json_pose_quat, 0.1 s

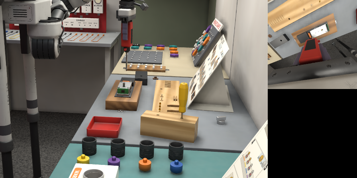R 547 188 1141, 0 1 -100, -19 -98 -1, 42. Base. Camera 719 -1506 1405, -8 96 -28, 100 9 2
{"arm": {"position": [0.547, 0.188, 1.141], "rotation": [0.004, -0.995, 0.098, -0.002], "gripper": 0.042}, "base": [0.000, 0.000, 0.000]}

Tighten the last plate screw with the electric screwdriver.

{"arm": {"position": [0.564, 0.187, 1.119], "rotation": [0.004, -0.993, 0.115, -0.002], "gripper": 0.032}}
